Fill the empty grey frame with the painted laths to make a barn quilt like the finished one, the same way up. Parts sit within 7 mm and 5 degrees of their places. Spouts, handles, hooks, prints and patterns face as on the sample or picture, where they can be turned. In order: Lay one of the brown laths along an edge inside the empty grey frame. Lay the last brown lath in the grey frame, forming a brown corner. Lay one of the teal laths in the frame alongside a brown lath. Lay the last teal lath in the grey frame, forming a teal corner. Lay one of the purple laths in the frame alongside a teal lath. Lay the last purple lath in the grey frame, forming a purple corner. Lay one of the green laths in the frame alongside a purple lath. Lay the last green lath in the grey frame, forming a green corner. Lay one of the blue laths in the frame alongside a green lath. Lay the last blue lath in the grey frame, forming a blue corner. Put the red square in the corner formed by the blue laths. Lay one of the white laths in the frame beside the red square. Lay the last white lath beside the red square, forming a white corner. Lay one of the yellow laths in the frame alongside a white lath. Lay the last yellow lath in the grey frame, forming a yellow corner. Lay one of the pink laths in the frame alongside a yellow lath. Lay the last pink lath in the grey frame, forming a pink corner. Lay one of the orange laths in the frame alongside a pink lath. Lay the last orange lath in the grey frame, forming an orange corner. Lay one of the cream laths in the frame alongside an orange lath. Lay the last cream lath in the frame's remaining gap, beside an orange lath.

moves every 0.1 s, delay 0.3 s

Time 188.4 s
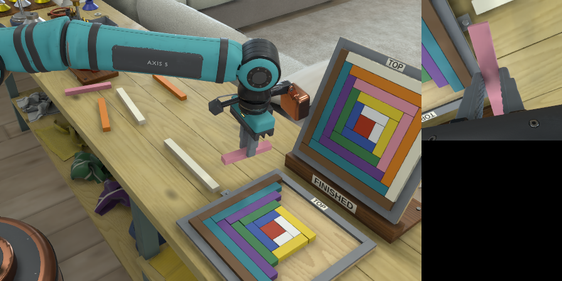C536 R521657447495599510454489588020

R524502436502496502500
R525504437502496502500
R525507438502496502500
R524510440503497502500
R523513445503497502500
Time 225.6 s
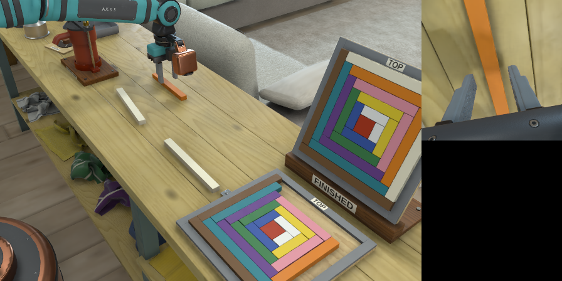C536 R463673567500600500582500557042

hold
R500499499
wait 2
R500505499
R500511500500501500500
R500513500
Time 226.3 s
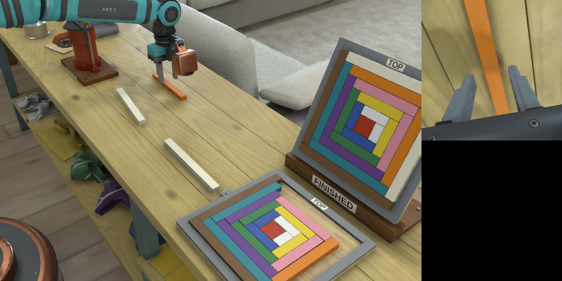C536 R464673566500600500582500557042

R500510500
hold
R499501499
hold
R499499499
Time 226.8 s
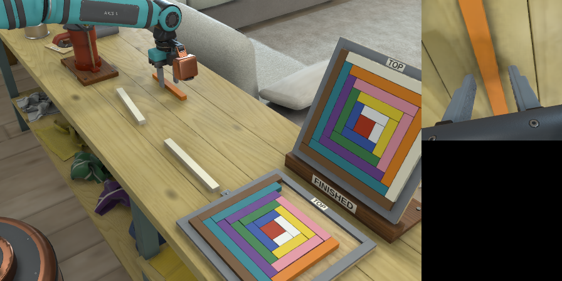C536 R464678567500600500583501556042

hold
R500499499500500500460
R500499499500500500460
R500499499500500500467
hold
R499497499
R499489499
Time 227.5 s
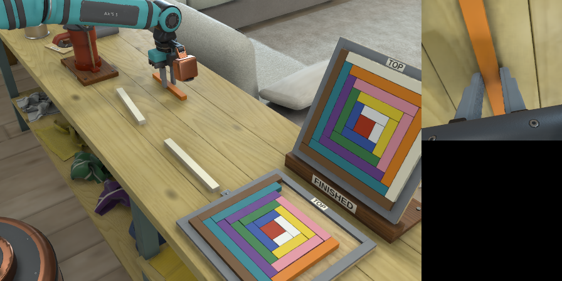C536 R464678566500600500583501556021

R500478498
R504470493
R509468484
R516472471500500501500
R523478460499500502500
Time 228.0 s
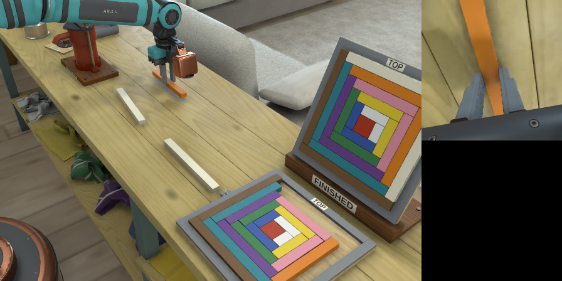C536 R464674566500600500583501556020

R529485451
R532491445498500502500
R534494442498499502500
R534497440
R535499440498500502500
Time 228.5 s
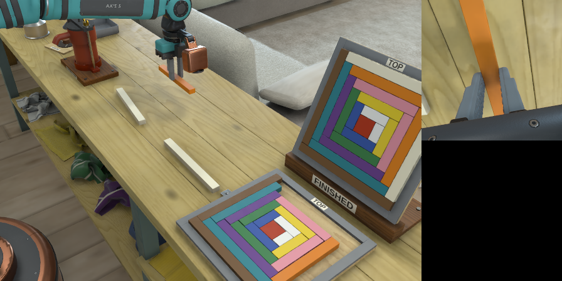C536 R474664549497600499583503556020

R535499440
R535498441498500501500
R534498441498499501500
R534499441498499502500
R535499441498500502500
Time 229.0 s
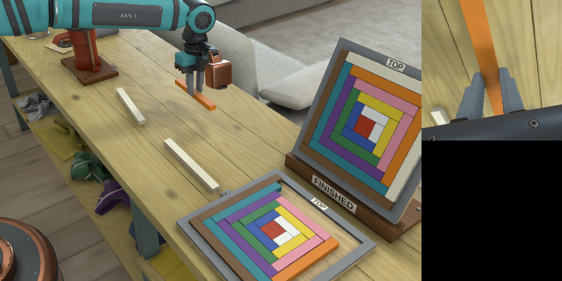C536 R488664526494600497582506556020

R535498441498500502500
R534498441
R534499441498500501500
R534498442498500501500
R534499442498499502500
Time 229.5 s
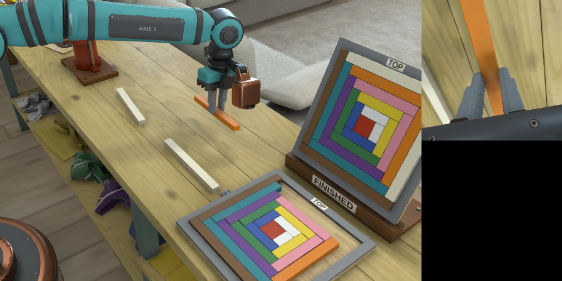C536 R505663498491599495582510557020

R534498442498499502500
R534499441
R534498442498500501500
R534498442498500502500
R534498442498500502500
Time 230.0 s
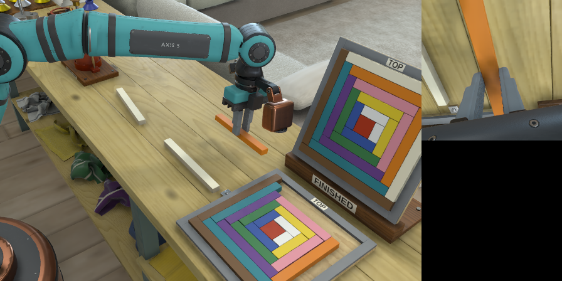C536 R521663473489599493581514557020

R534499442498500502500
R534500441
R534501442498500502500
R534503442
R532505445498499502500
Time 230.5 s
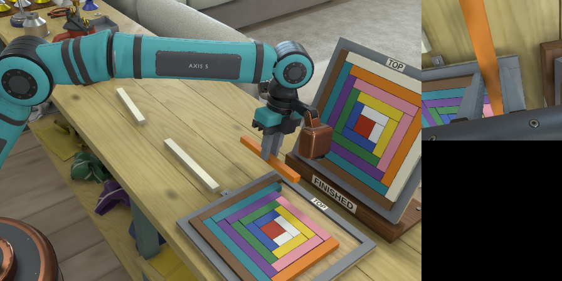C536 R535663450486599491581517557020

R529506448498499502500
R525507457
R519508465498500501500
R513508477498500501500
R507506485
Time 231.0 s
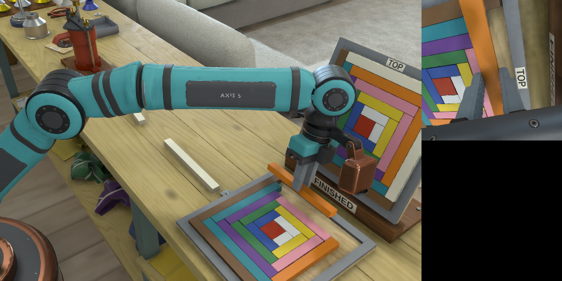C536 R549666426483598488580520557020

R503504493
hold
hold
hold
hold
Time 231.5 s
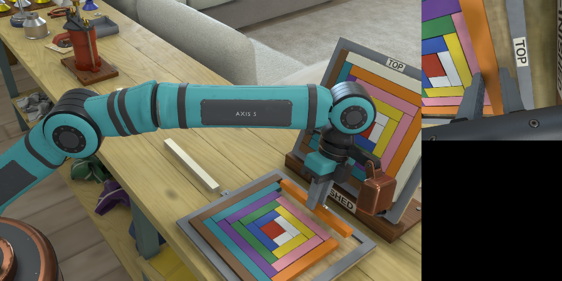C536 R554669417482597487579522557020

hold
R498498501
R498498502
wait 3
R498504500
R497510500500500501500
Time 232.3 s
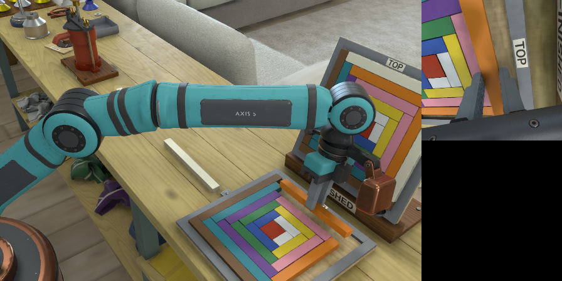C536 R554669417482597487579522557020

R496514500
R496512500
R495508500
R496503500
R497500501
R498499501
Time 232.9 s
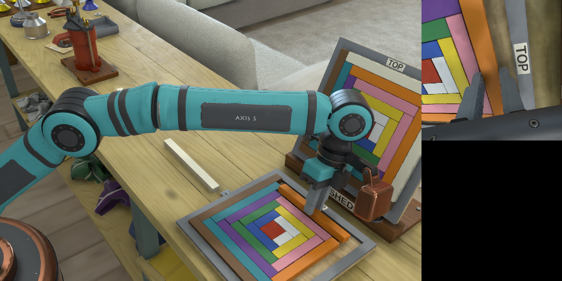C536 R554674417481597487579523557020

hold
hold
R498498500500500500517
hold
hold
